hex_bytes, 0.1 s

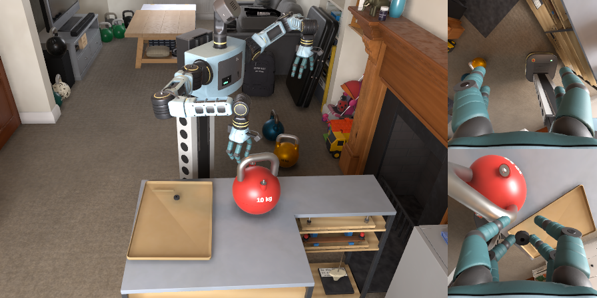R 74 854 1225, -1 100 0, -57 0 -82, 37, tips 19 -27 131, 19 26 131, -19 18 132, -19 -19 132. L 407 732 1799, 0 100 0, -60 0 -80, 112, tips 19 66 131, 19 -66 131, -19 -66 131, -19 66 131. Base. Camera 1158, 1 56 83, 100 -2 0

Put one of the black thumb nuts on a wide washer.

91279E7FE800800800AC5800800800800800800800800800800800800800800800800800800000800800800800800800800800800800800800800800800
